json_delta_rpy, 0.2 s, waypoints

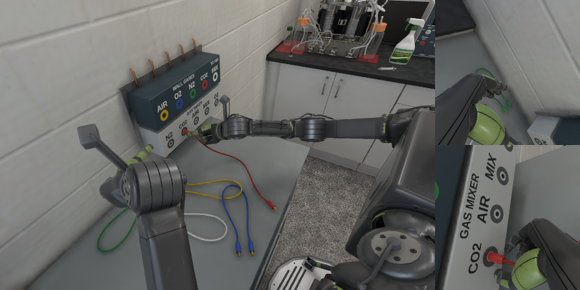R 690 43 155, 78 57 -27, 34 -74 -58, 18, tips 15 24 124, 15 70 125, 7 44 72, -10 41 65, -21 39 61. L 533 360 342, 69 -62 -37, -37 -74 56, 96, tips 15 12 123, 21 -106 124, 4 -106 125, -13 -107 122, -28 -104 102. Base. Camera 158 482 694, 51 -55 -66, -76 -65 -4

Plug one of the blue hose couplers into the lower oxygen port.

{"right": {"position": {"x": -1.3, "y": -0.2, "z": 0.7}, "rotation": {"roll": 0.0, "pitch": 0.0, "yaw": -0.7}, "thumb": {"thumb_x": 0.3, "thumb_y": -0.5, "thumb_z": -0.3}, "index": {"index_x": -0.2, "index_y": -1.4, "index_z": -0.1}, "middle": {"middle_x": -1.0, "middle_y": 0.0, "middle_z": 1.6}, "ring": {"ring_x": 0.0, "ring_y": 0.0, "ring_z": 1.5}, "little": {"little_x": 0.1, "little_y": 0.1, "little_z": 0.4}}, "left": {"position": {"x": -0.6, "y": -0.1, "z": 0.4}, "rotation": {"roll": -0.2, "pitch": -0.4, "yaw": 0.4}}, "base": {"forward": 0.5, "left": 0.1, "turn_left": 0.0}}
